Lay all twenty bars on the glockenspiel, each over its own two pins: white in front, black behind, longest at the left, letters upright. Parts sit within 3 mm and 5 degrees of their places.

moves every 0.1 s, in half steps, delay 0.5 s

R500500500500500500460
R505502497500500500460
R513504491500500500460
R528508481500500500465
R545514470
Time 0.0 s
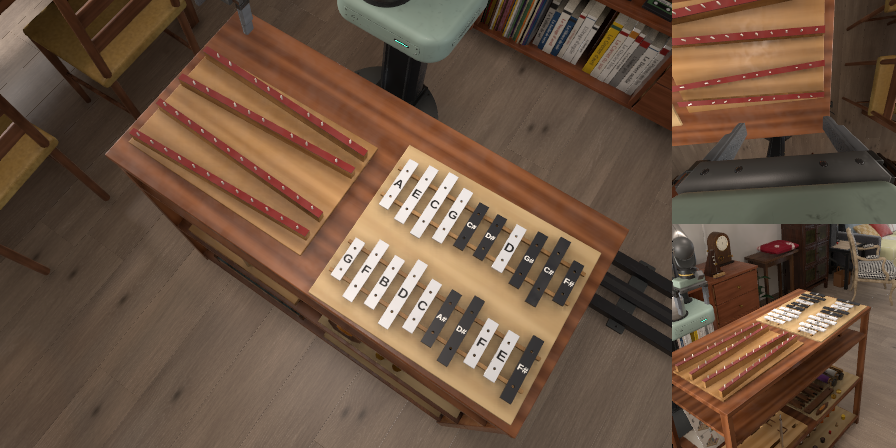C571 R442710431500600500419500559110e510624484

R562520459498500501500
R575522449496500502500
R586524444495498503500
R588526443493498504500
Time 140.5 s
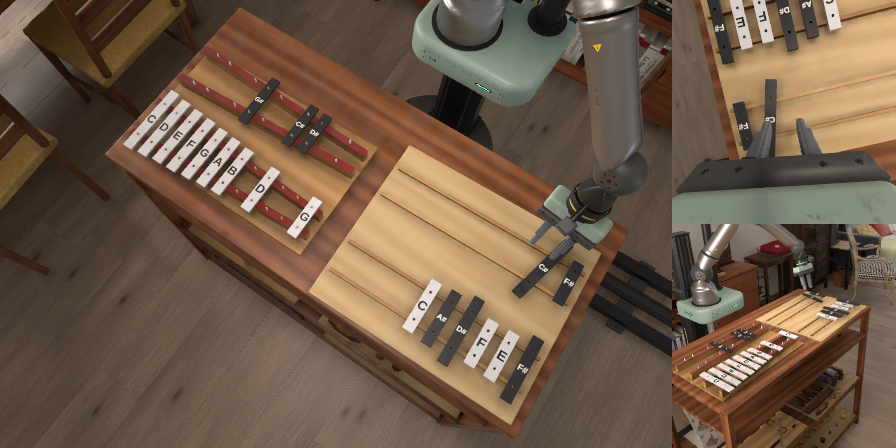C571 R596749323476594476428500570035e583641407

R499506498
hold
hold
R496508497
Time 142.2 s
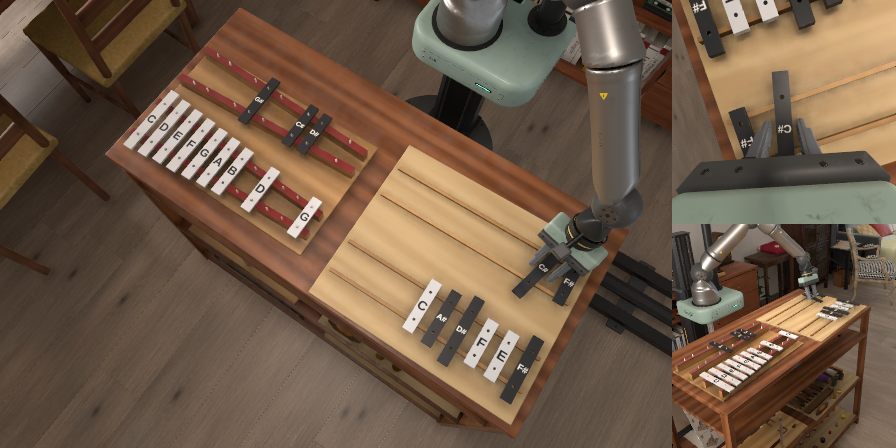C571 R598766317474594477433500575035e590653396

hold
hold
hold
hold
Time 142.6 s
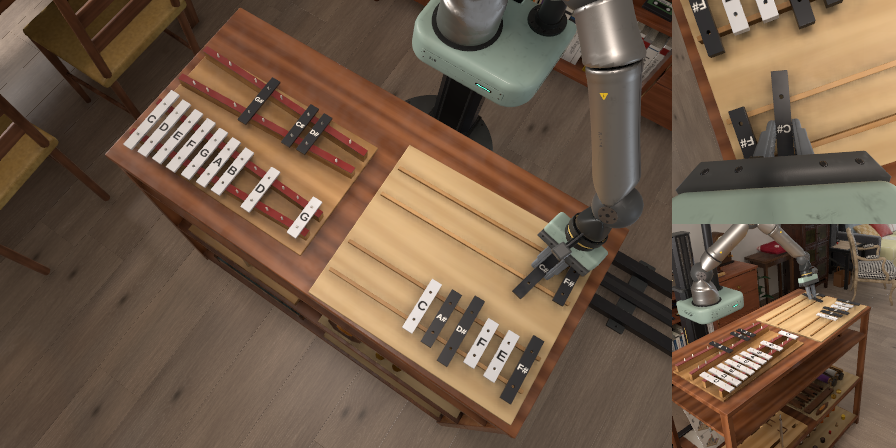C571 R598766317474594477433500575022e590653396

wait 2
R499490498
R500476500
R496454502
R487438509
R462434527
R438442541
R419466552501498502500
R411488558
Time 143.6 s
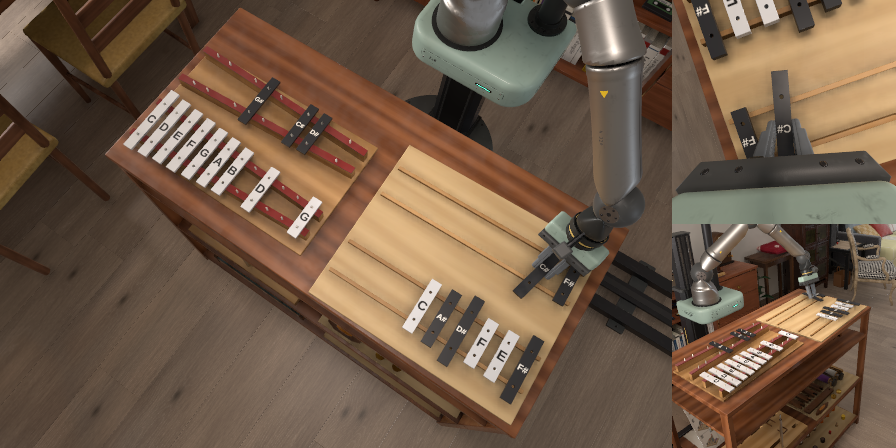C571 R598764317475594477433500575022e589652397

R407498560502498499500
R407498560
R407500560500498500500
R410500561500496500500
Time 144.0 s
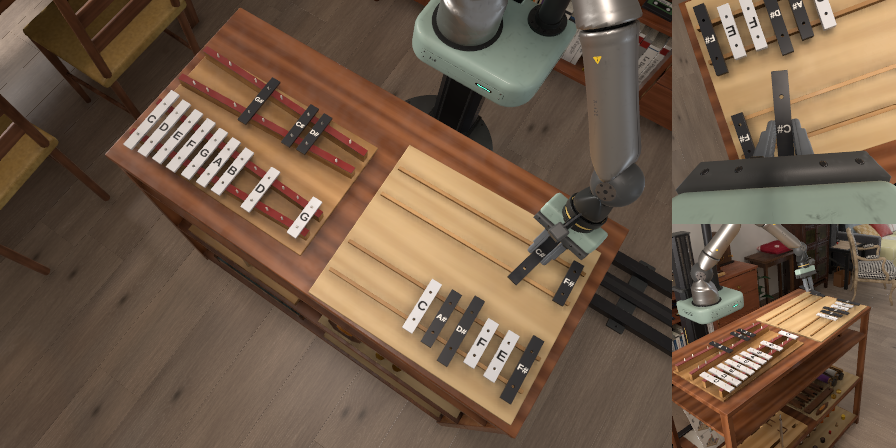C571 R590751322475594476433501574022e584643406

R410500561500496500500
R407500560501496502500
R407498560501496502500
R407498560500496500500
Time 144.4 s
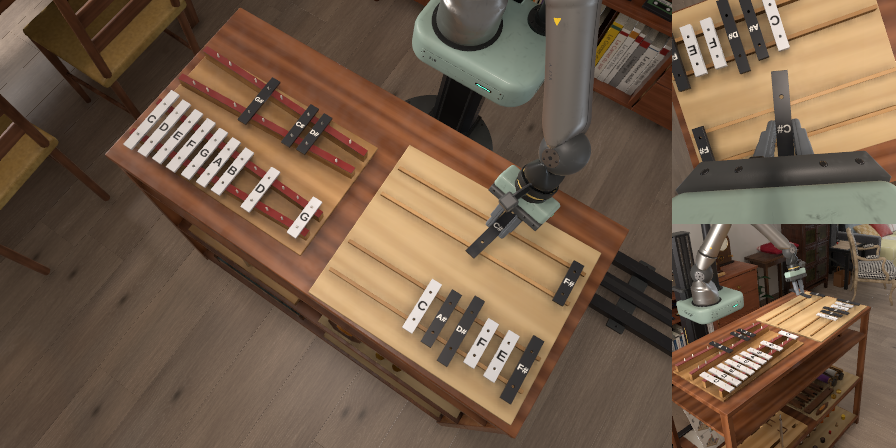C571 R570749335475594476432500573022e575635417

R408500562500496500500
R408500562501496502500
R407500560501496502500
R407500560500494500500
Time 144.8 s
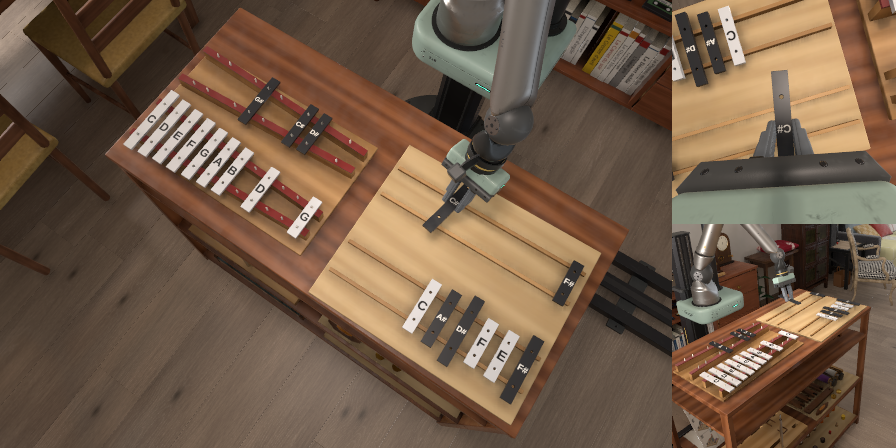C571 R550749348476594475430500571022e568630426

R407500560500494500500
R407498560500496500500
R409498559500496500500
R407500560501494502500
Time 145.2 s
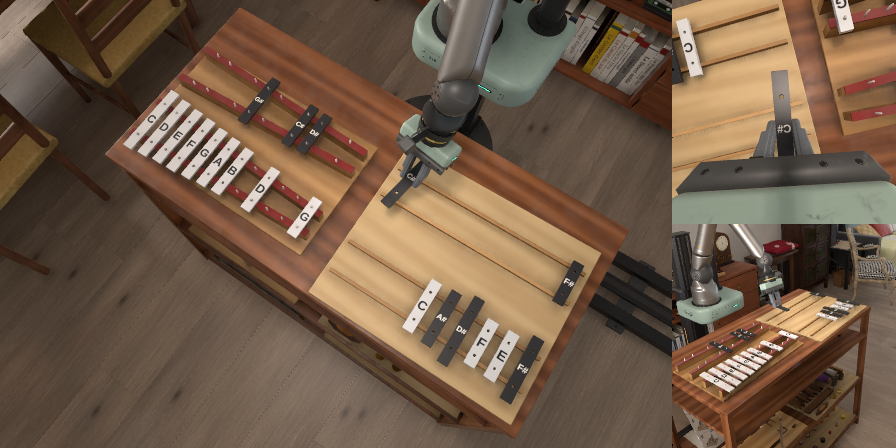C571 R529749362476594474427500569022e561627435

R408500562501494502500
R407500560500494500500
R408500562
R408500562500496500500e445512542
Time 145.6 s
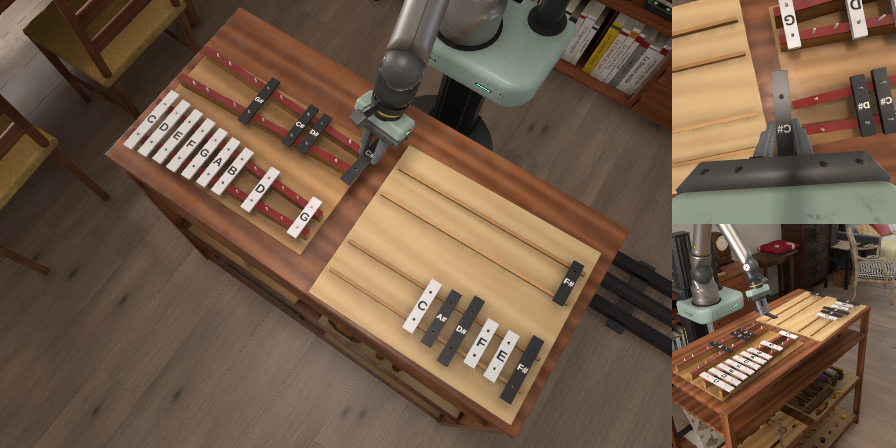C571 R509749375477594474425500566022e553626442

R408498562501494502500
R406500563
R407500560500496500500
R407500560
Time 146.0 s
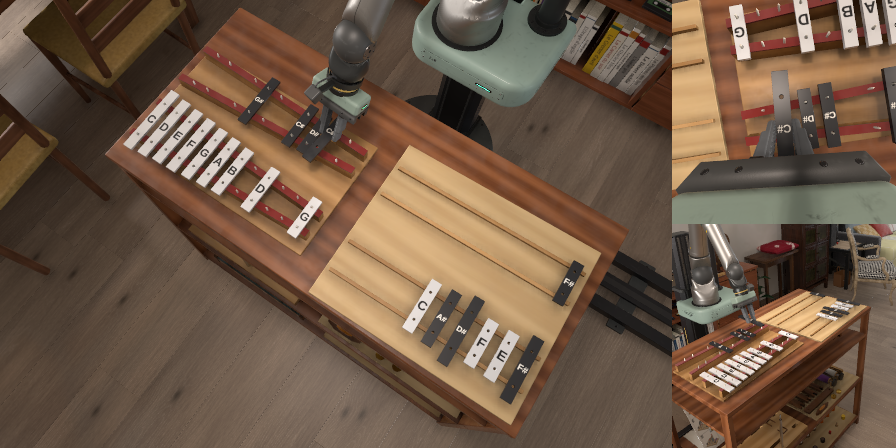C571 R489749388478594473422500562022e543627449

R408500562500498500500
R410500561501498502500
R407500560501498502500
R407500560500498500500
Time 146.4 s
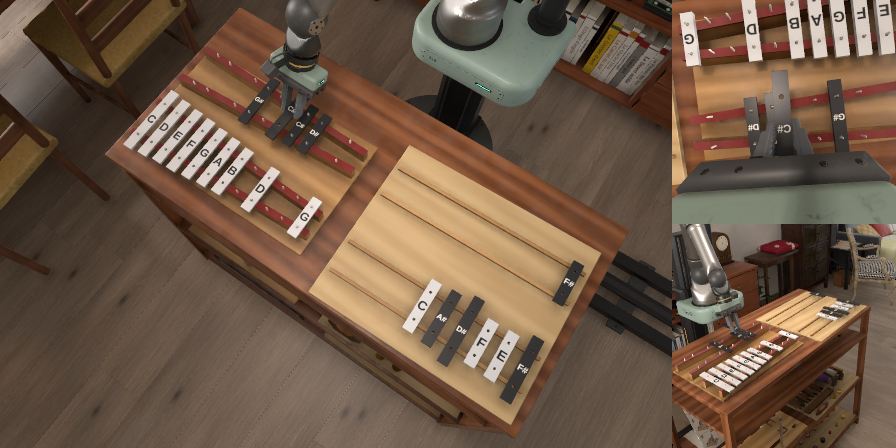C571 R468749402479594472420500560022e532630457

R409502559
R413504559
R427510550499500503500
R443514537
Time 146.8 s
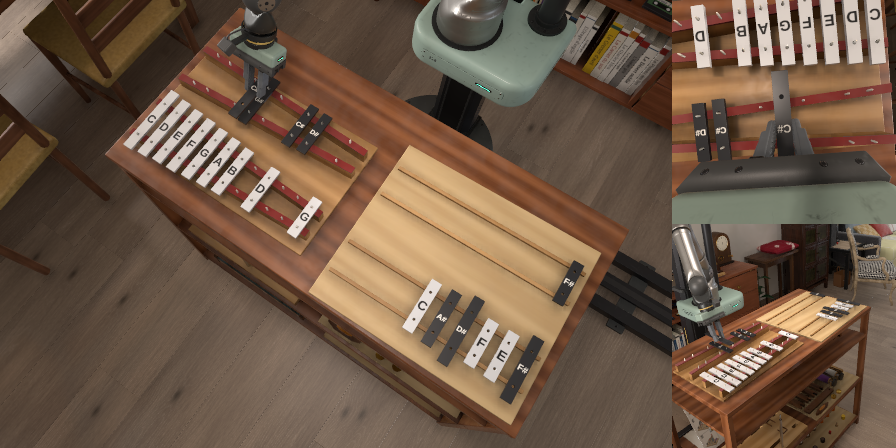C571 R448749415480594472418500558022e521636465

R465516523
R483516511
R495512503
R499508498
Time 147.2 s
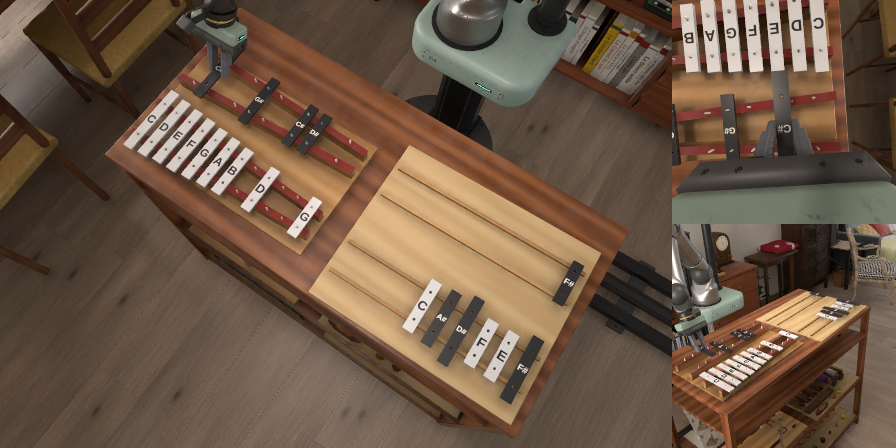C571 R428750428481594472418500557022e510645472

R502506499
hold
R500502500
hold
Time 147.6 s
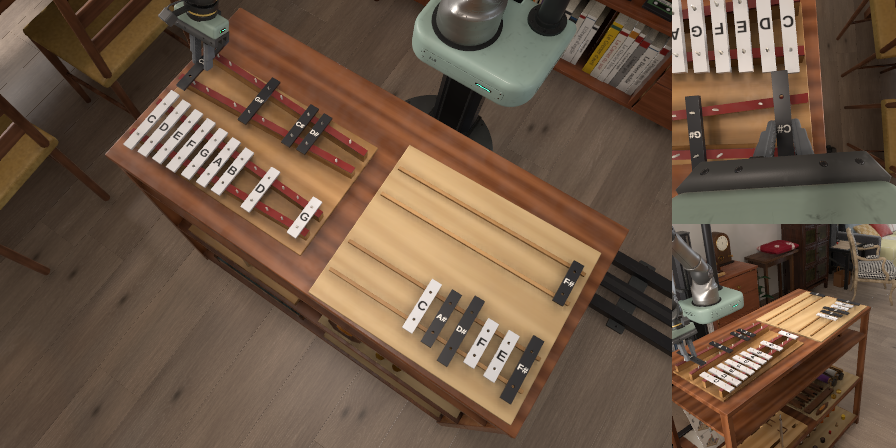C571 R419753434480594471418500557022e504650475

hold
hold
R501500502501498497500
R501502502
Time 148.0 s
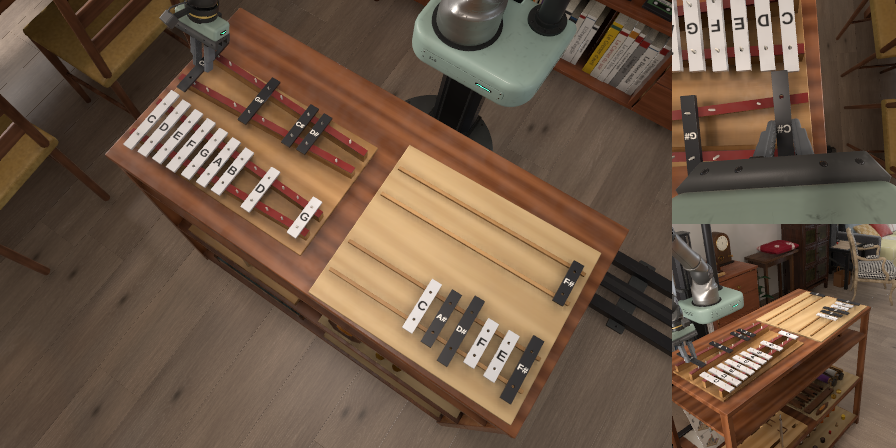C571 R419754434480594471418500557022e503651475

R501506502
R501506502
R501506502
R501508502
R500510500
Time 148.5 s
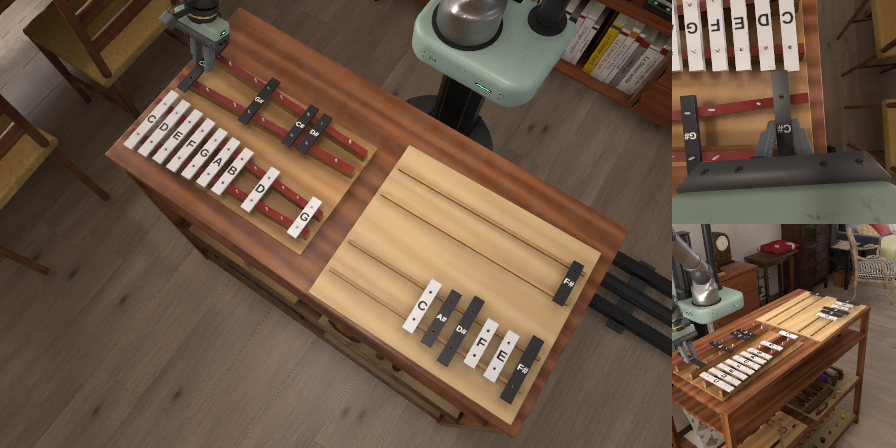C571 R419755434481594471417500556022e503651475

R500512500
R500512500
R500510500
R500506500
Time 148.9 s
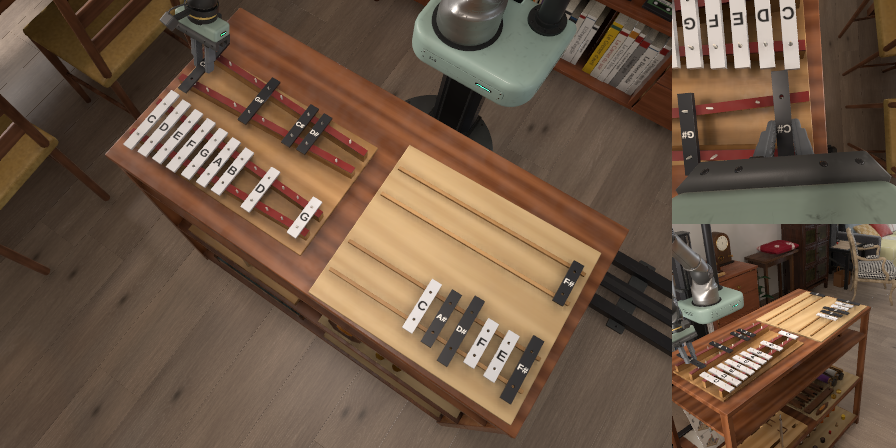C571 R419756435481594471417500556022e503652475

R500504500
hold
hold
hold
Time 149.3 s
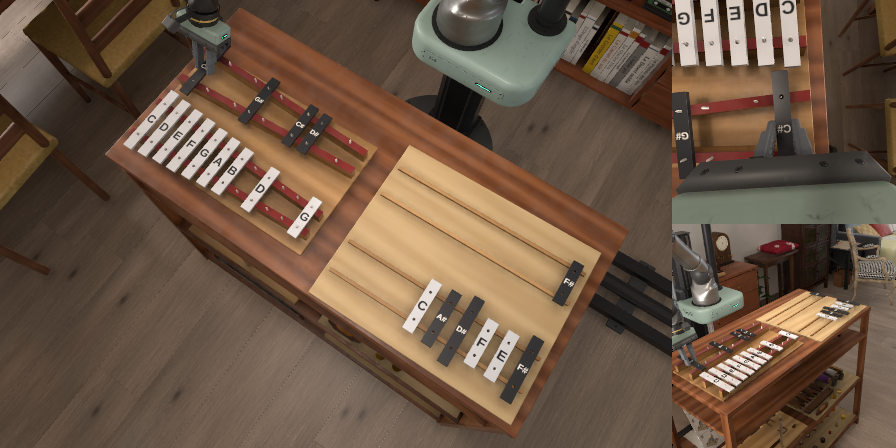C571 R419758435481594471417500556022e502653475

R500500500500500500510
R500500500500500500507
hold
hold
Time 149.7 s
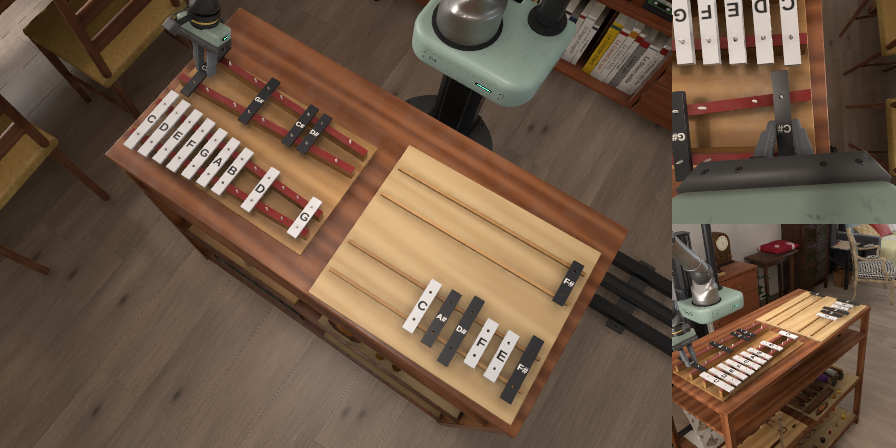C571 R419760435481594471417500556022e501653475

R500496500
R500486500
R504472495
R512460489
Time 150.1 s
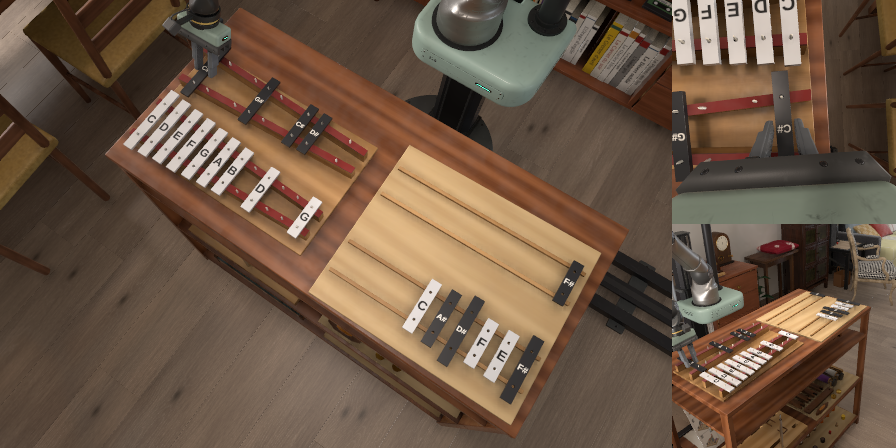C571 R419760435481594471417500556029e501653475

R530460471500500500506
R549468447
R564480433
R572492426
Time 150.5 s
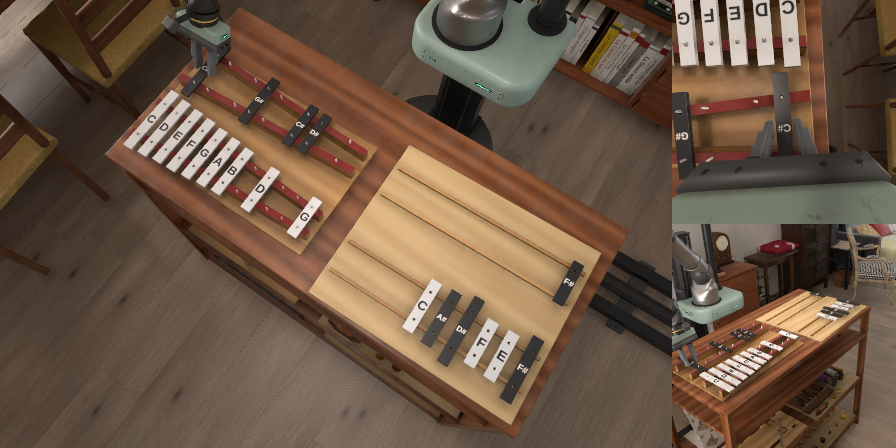C571 R419757435481594471417500556029e502653475

R575498423
R575500420
R576500422
R576500424
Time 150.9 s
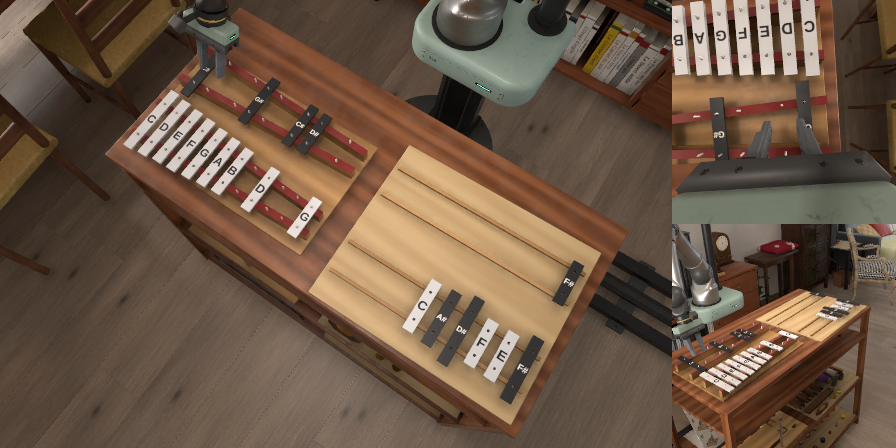C571 R428750426481594471417500556035e508646472

R575500423
R576500422
R576500422
R576500424
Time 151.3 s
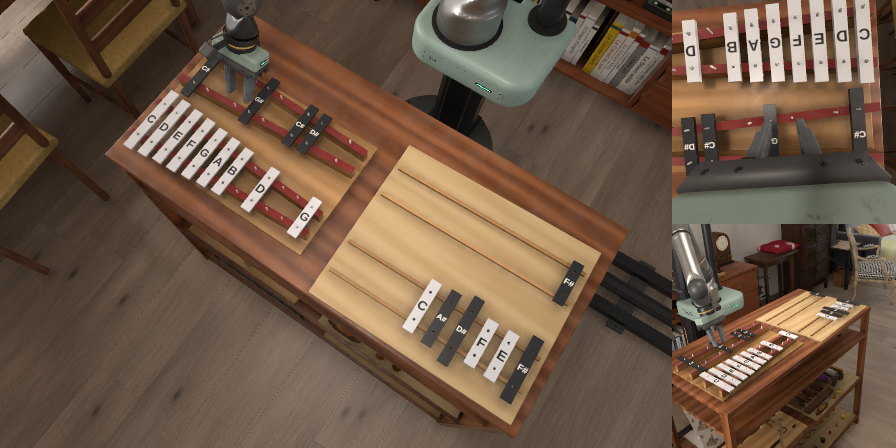C571 R444749409481594471417500556035e516639463

R575500423
R576500422
R576498422500498500500
R576500422
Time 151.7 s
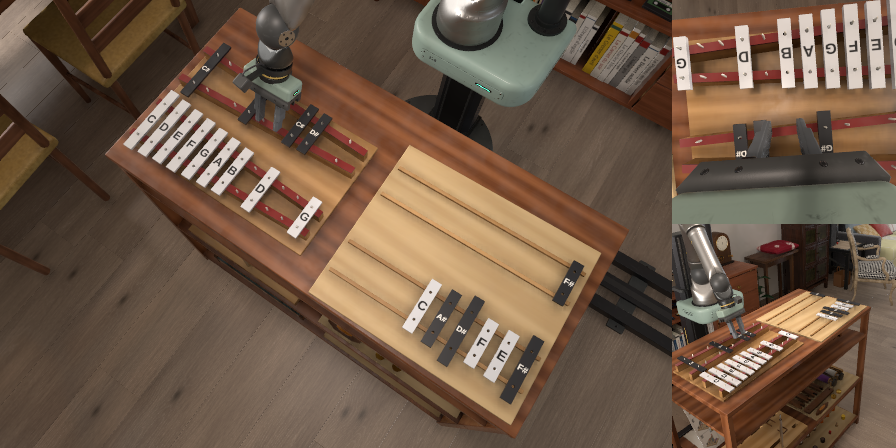C571 R461749392481594471417500556035e524635453

R576502422
R575500423e528504458
R575500423
R576500422
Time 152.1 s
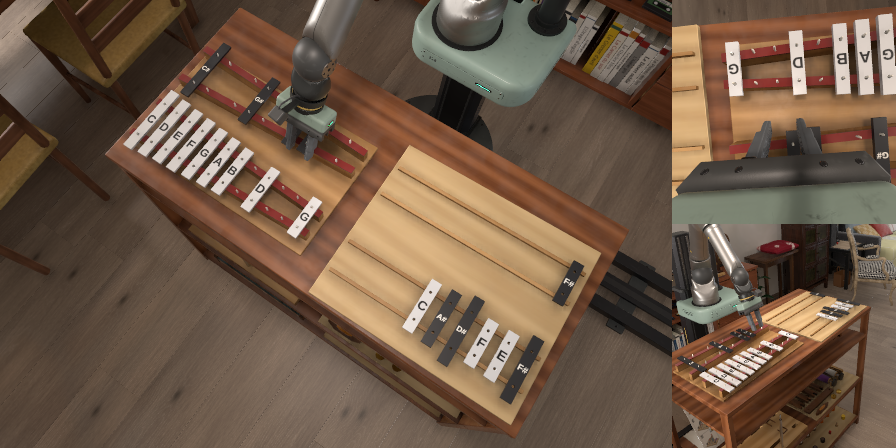C571 R478749375481594471417500556035e532633443

R576500422
R575500423
R575500423
R576500422
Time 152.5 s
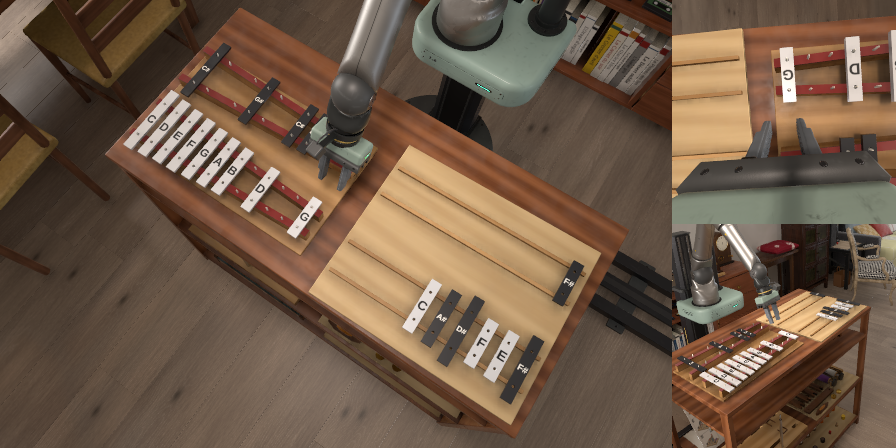C571 R494749358481594471417500556035e539633433

R577500423
R575500423
R575500423
R575500423
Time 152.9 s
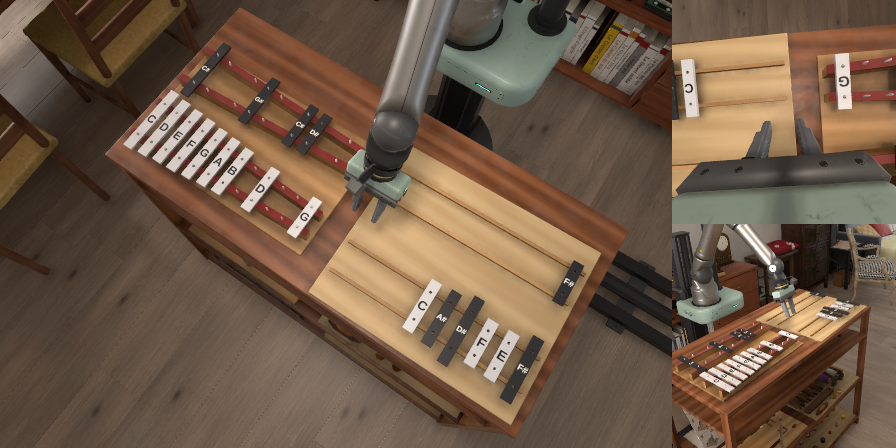C571 R511749340481594472417500556035e546635422

R576500422
R576500422
R575502423
R571506424
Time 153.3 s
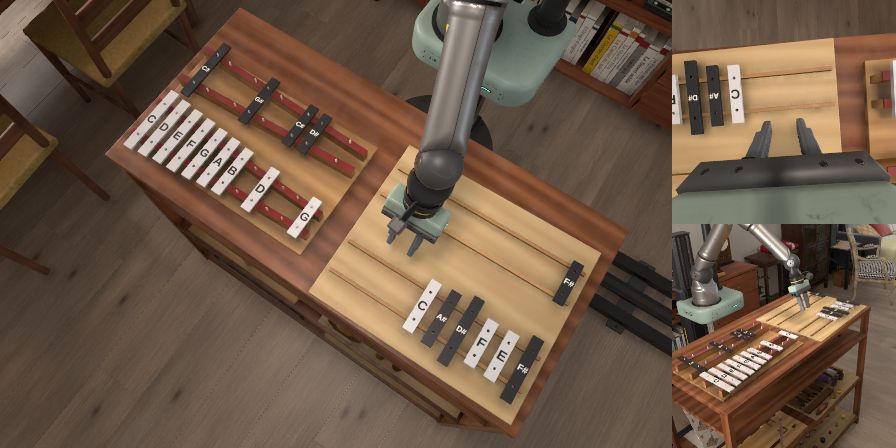C571 R528749323481594472417500556035e554639412

R562512429
R546522442
R527524461
R511520478
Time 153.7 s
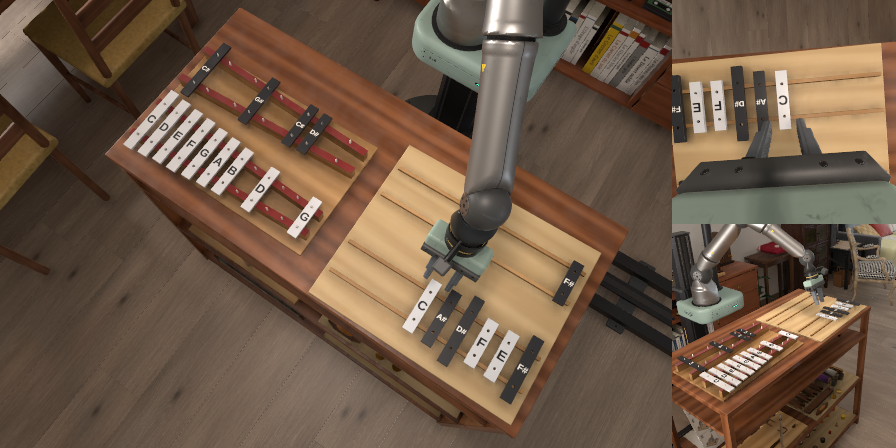C571 R545749306481594472417500556035e561646401

R502514490
R500508496
R499504498
hold
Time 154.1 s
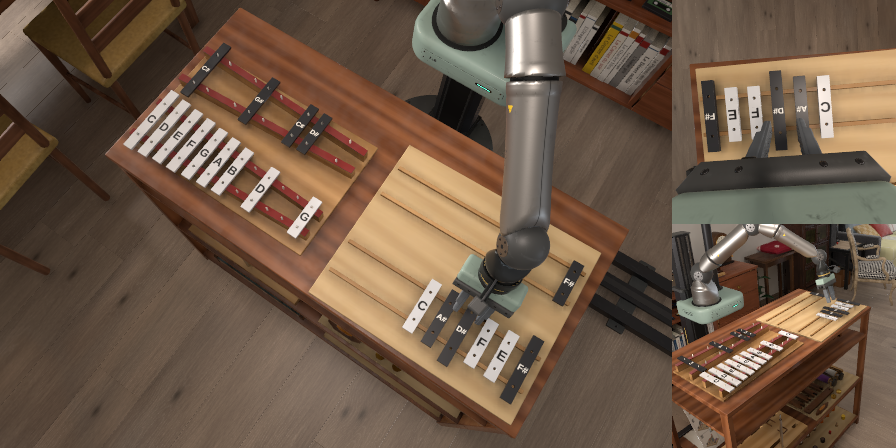C571 R557753292481594472417500556035e568657390

hold
hold
R499508498
R495516496
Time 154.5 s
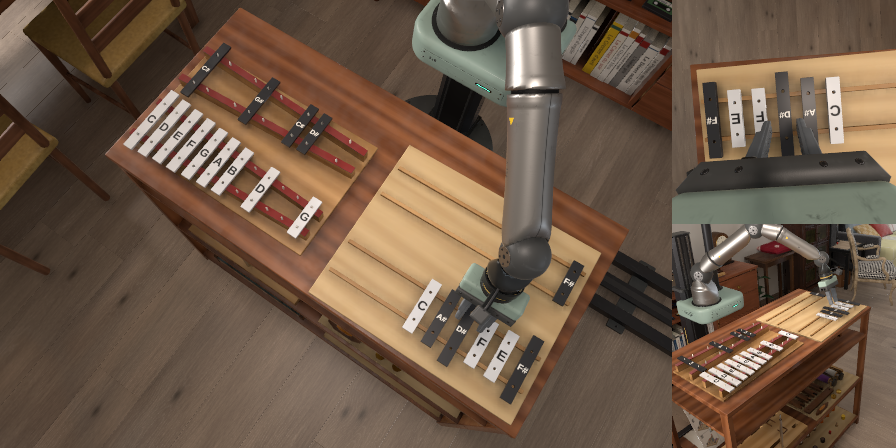C571 R557755290481594471417500556035e568660388

R491530491502500499500
R489538488
R492538489
R494528492
R495518494
R497510495
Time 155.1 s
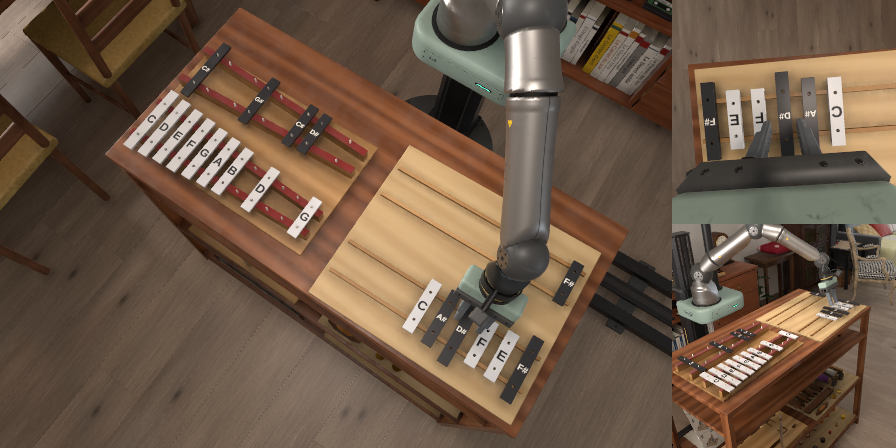C571 R557757289481594471417500556035e568662387

hold
hold
R501500502500500500478
hold
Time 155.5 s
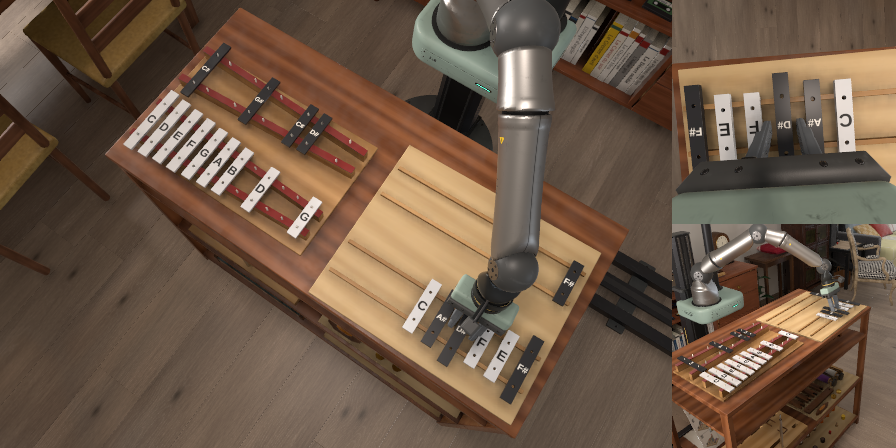C571 R555765287481594472417500556035e567667383

R500500500
hold
hold
hold
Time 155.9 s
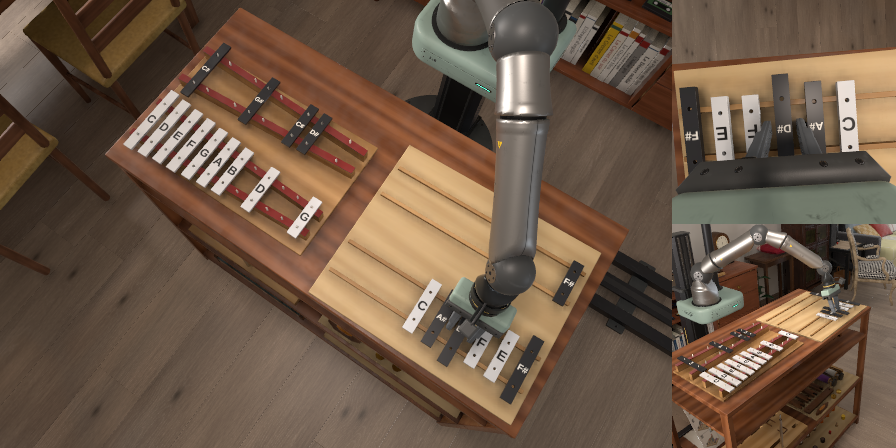C571 R555766286481594472417500556035e567668382

R500488500e493496504
R498474501e491488509
R494454505
R489440513
R470436534
R448444556
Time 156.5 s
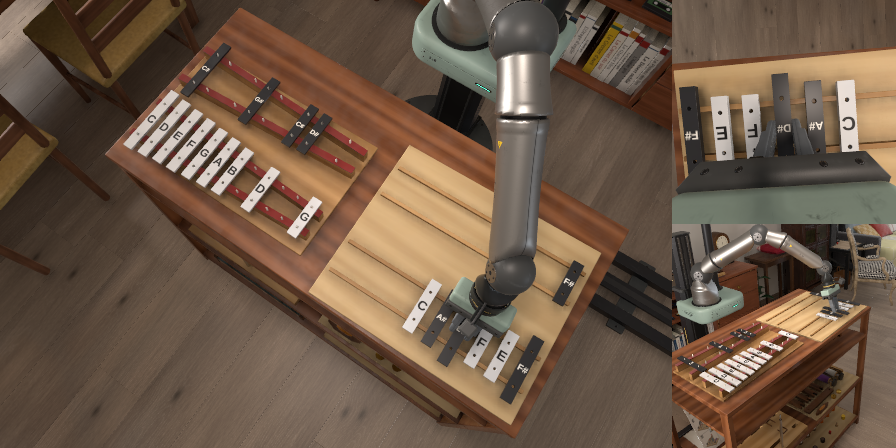C571 R555766286481594472417500556022e567668382

R434466573
R429486580
R425498582
R426500584
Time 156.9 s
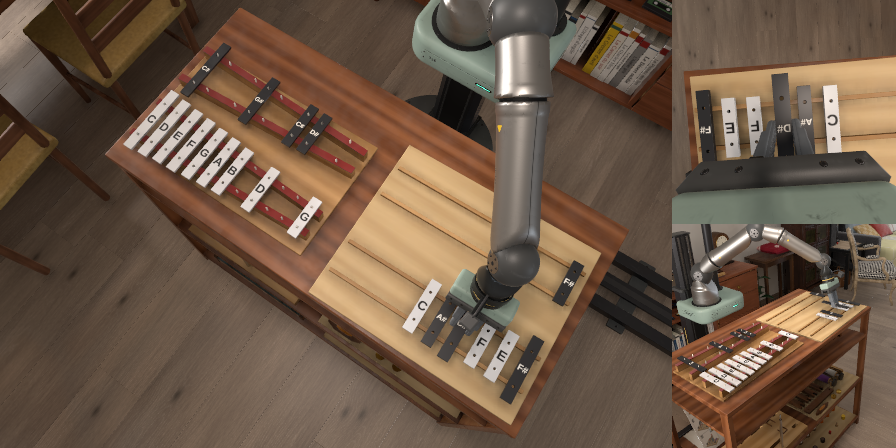C571 R553755288481594472417500556022e565663386

R426500584
R425498582
R425498582
R425500582
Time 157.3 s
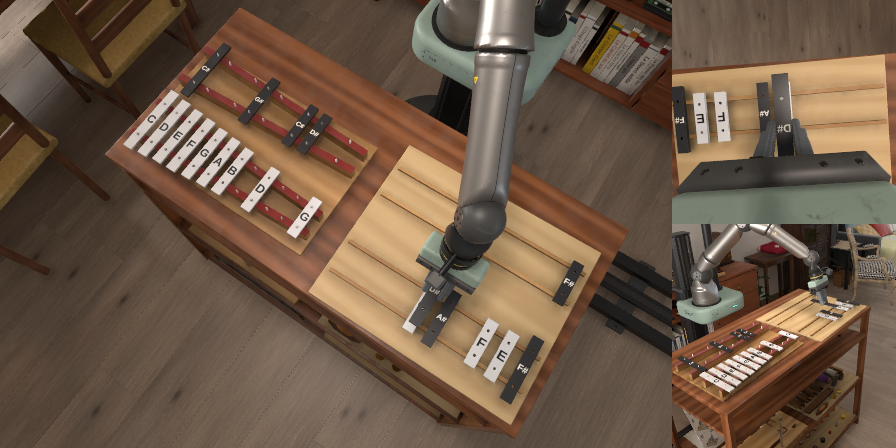C571 R538749305481594472417500555022e559650398

R426500584
R426500584
R425500582
R425500582
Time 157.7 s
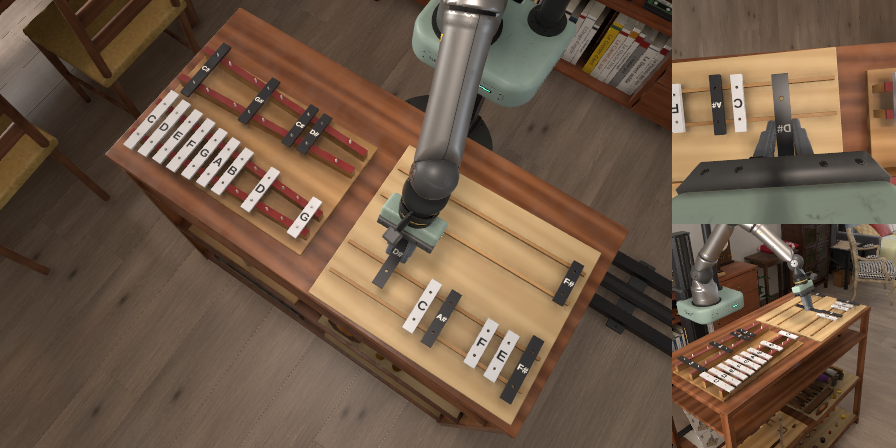C571 R522749323481594472417500555022e552642409

R426500584
R425498582
R425500582500502500500
R426500584
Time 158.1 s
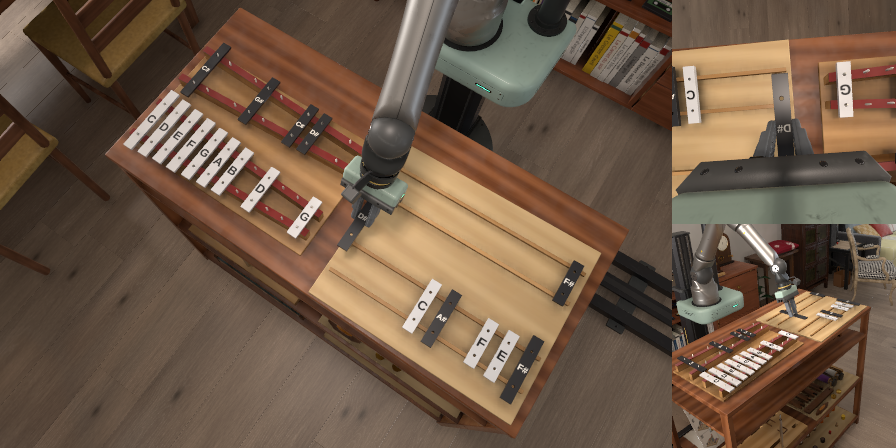C571 R505749341482594472417500555022e545637421

R426498584
R425500582
R425502582
R425500582e464506553
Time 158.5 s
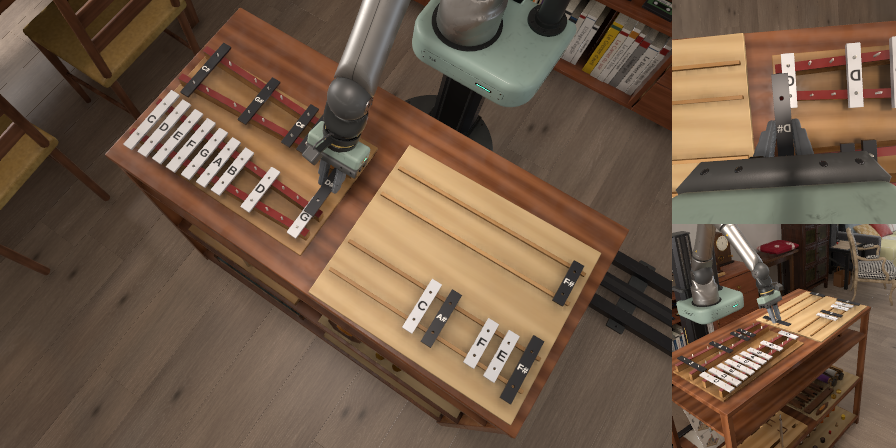C571 R489749360481594472417500556022e538634432

R426500584e464508553
R425500585e467510549
R425500582e468512546
R425500582e468514546
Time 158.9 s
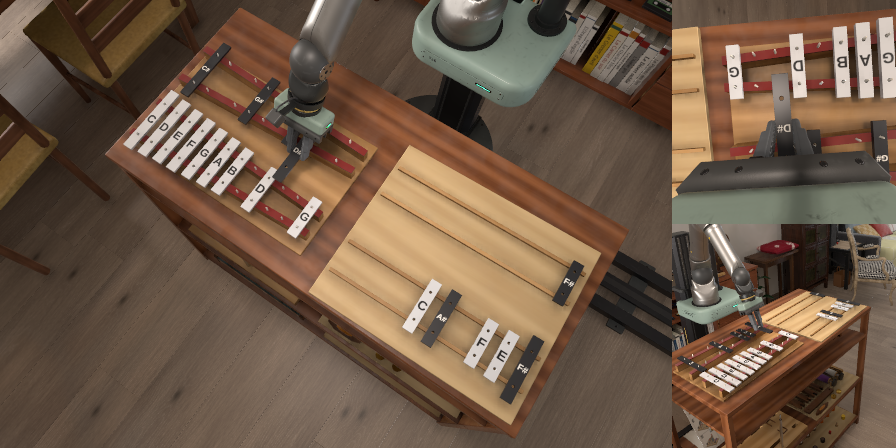C571 R473749378481594472417500556022e531634442

R427500581e468518546
R425500582
R425500582
R429504580
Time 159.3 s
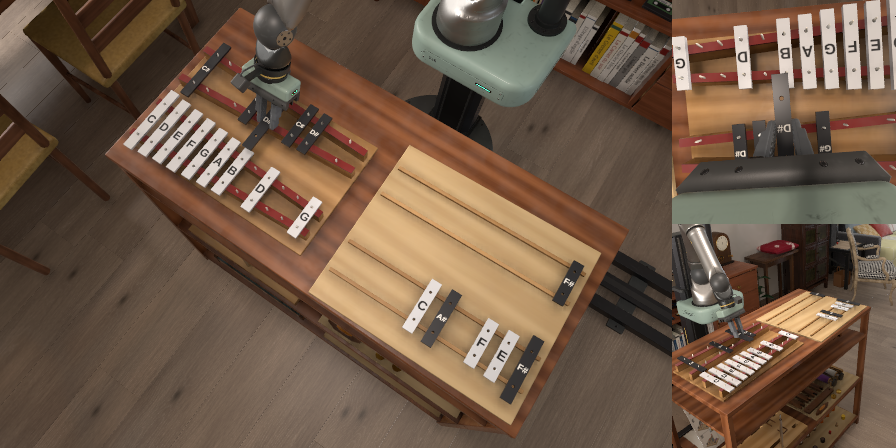C571 R456749396482594472417500556022e523635453

R440510567501502502500
R454514551
R473516530
R488516515
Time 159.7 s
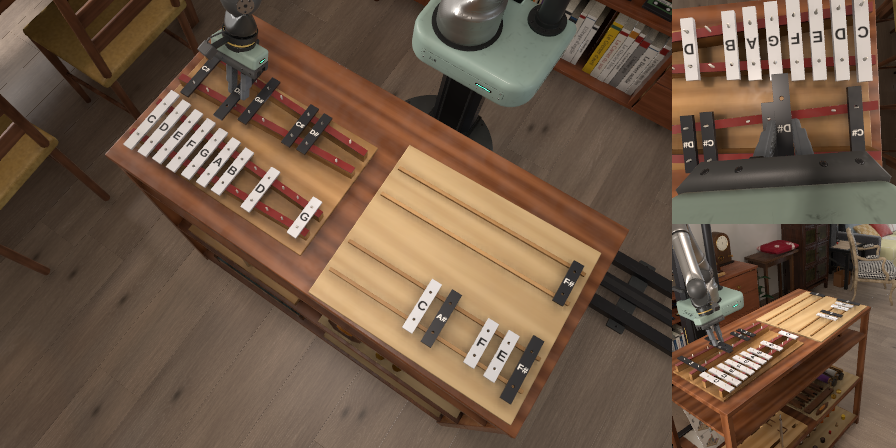C571 R440749415482594472417501556022e516639464

R494512505
R498508501
R500506500
hold
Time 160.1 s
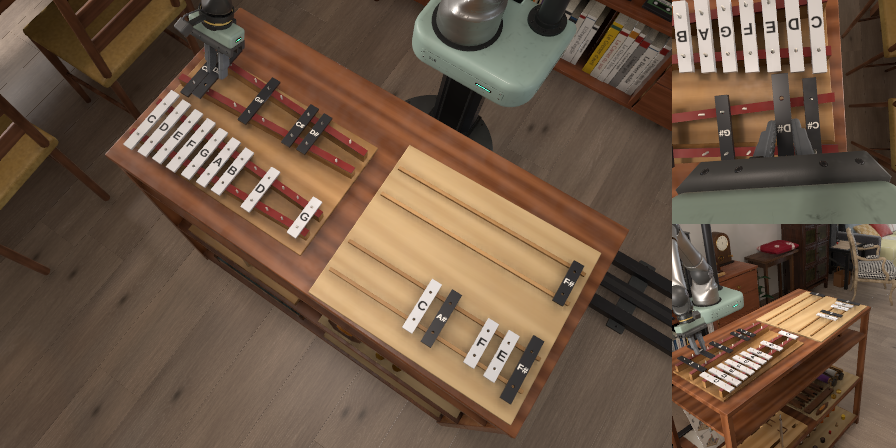C571 R428751428481594472418500557022e509645471

hold
hold
R503502501
R504504503499498498500
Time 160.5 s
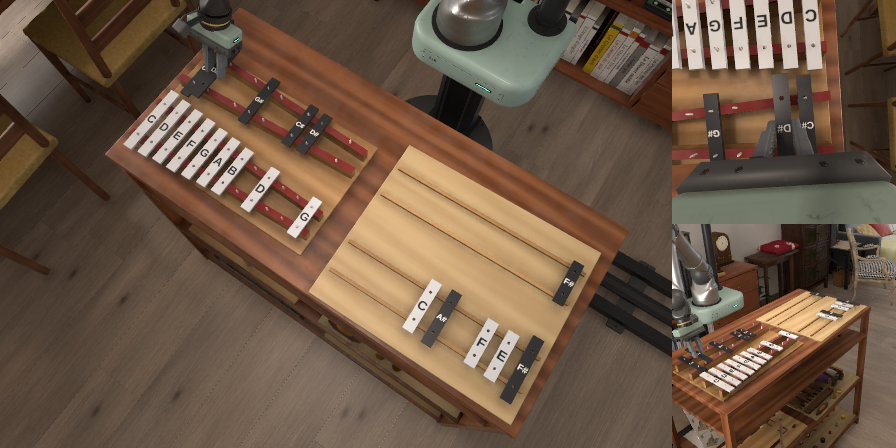C571 R427754429481594472418500557022e507647472

R504506503
R501508502
R502508499
R500510500
R500510500
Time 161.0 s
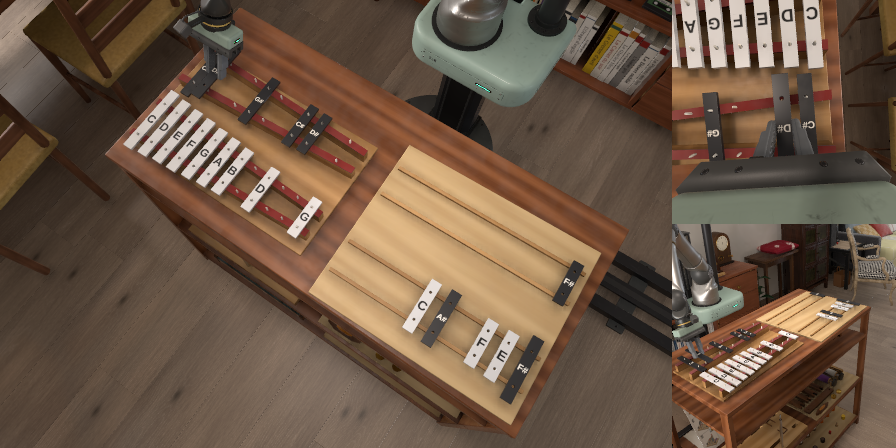C571 R427755429481594472417500556022e507647472

R500510500
R500510500
R500510500
R500508500
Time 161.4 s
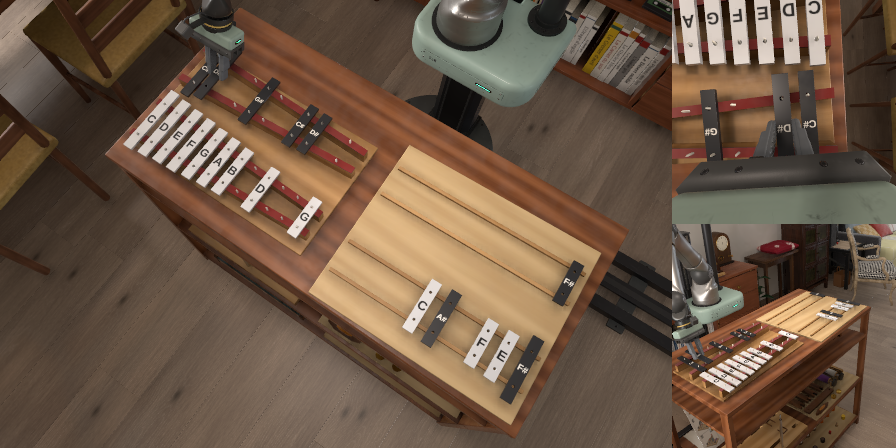C571 R428756430482594472417501556022e506648473

R500504500
R500502500
hold
hold
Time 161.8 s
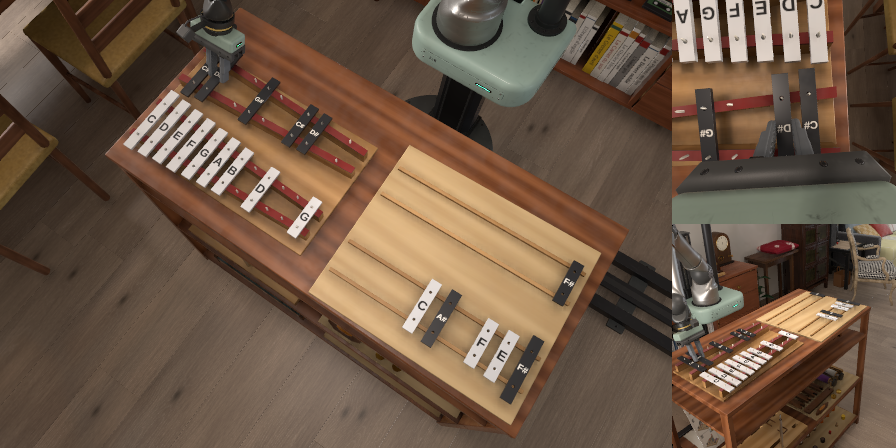C571 R427759430482594472417500556022e505649473

hold
R500500500500500500510
R500500500500500500507
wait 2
R500494500
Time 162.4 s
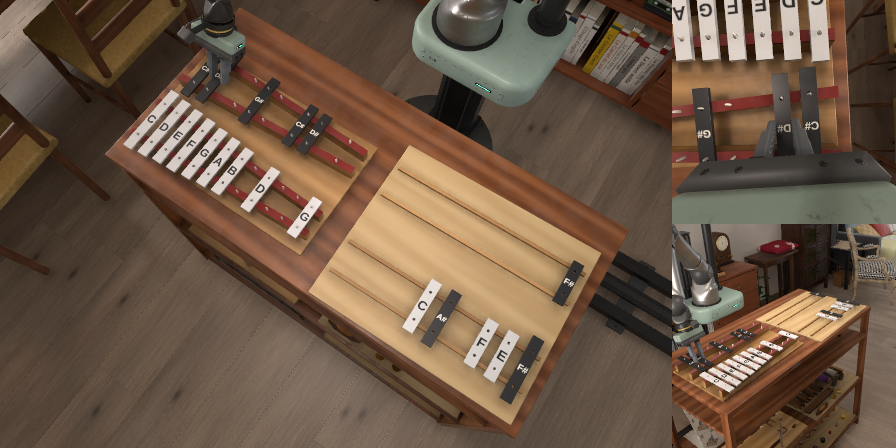C571 R427760430482594472417501556022e505649473

R500486500
R504474495
R512462489
R530460471500500500506
R551468451
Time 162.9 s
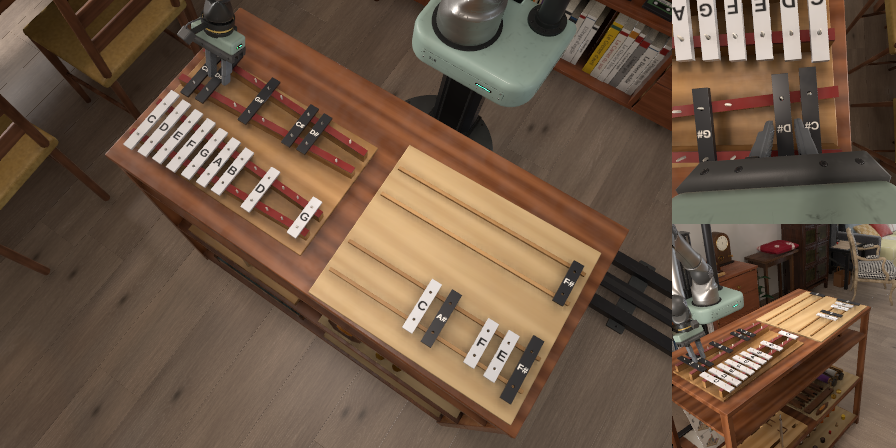C571 R427760430482594472417501556029e505649473

R565480434
R573492428
R576498426
R577500423
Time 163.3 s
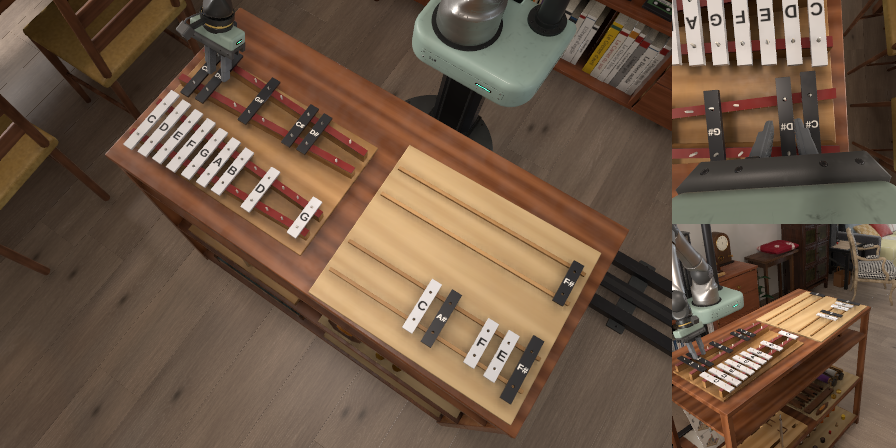C571 R429754429482594472417501556029e508646472

R577500423
R578500425498500501500
R578500425
R577500423
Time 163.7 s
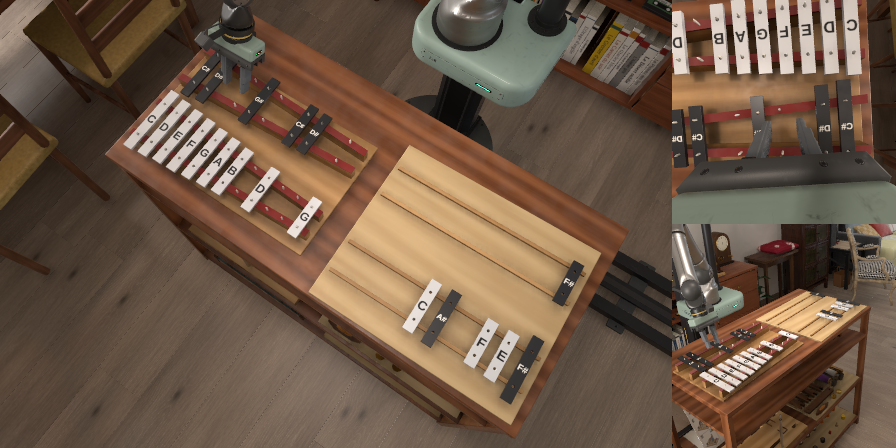C571 R442749415481594472417500556035e516639465

R577500423
R576500426
R578500425498498501500
R577498423
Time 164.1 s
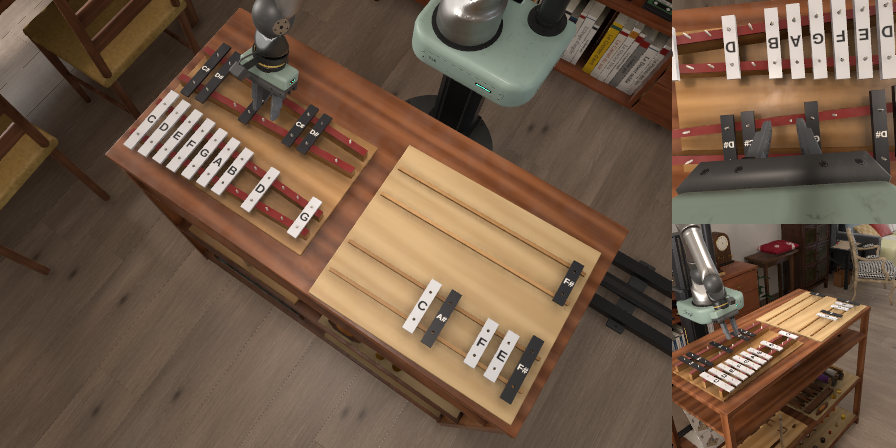C571 R459749399481594472417500556035e525634456

R578500425
R576500424
R576500424498500501500
R578500425
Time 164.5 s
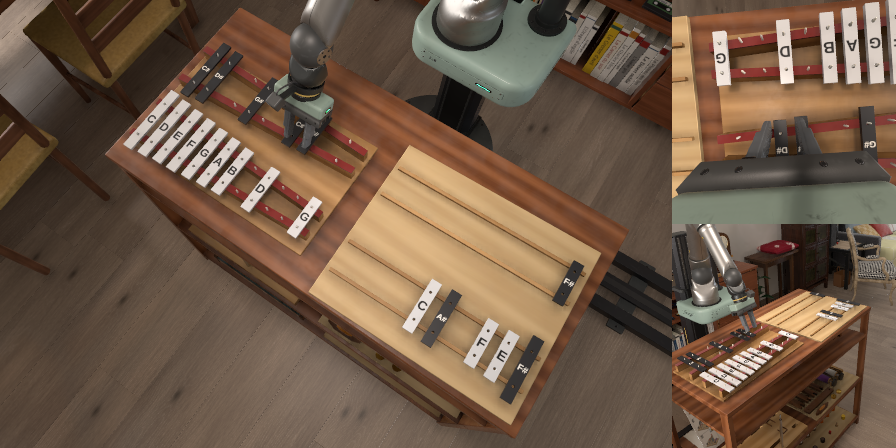C571 R476749382481594471417500556035e533632446

R577500423
R577500423
R578500425498500501500
R577500423e532512458
